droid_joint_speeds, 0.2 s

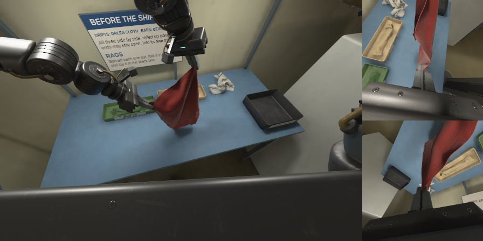R joints 139 -12 -126 91 -73 37 18, 523 -76 408, 22 -39 -89, 40 87 -28, 2. L joints 112 43 -116 129 -33 1 99, 451 112 277, 13 -61 -78, -97 -23 1, 2. Torso joints 838. Base. Head -3 57. Camera 121 -4 671, 54 -3 -84, -5 -100 0

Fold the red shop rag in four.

[-0.10, 0.11, -0.11, -0.17, 0.03, 0.37, 0.27, 0.95, 0.26, -0.09, 0.01, -0.02, -0.25, 0.29, 0.20, 0.97, -0.006, 0.000, 0.000, 0.00, 0.00, 0.00]
